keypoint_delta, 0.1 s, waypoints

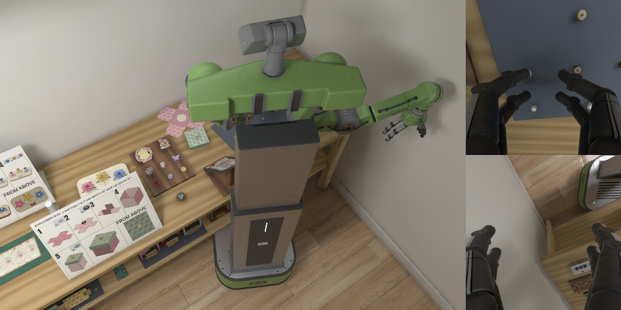R 720 1329 963, 1 100 0, -99 1 -12, 126, tips 18 -74 147, 18 74 147, -18 74 147, -18 -74 147. L 211 1532 1282, -2 100 -1, -84 -2 -55, 37, tips 18 27 147, 18 -26 146, -18 -26 147, -18 27 147. Base. Camera 1602, 0 84 54, 100 0 0

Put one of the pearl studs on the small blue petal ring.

R500500500499500499499498499m500500500 L532523502505502506499500499t500499501i500499501m500500500r500500500 B500500500
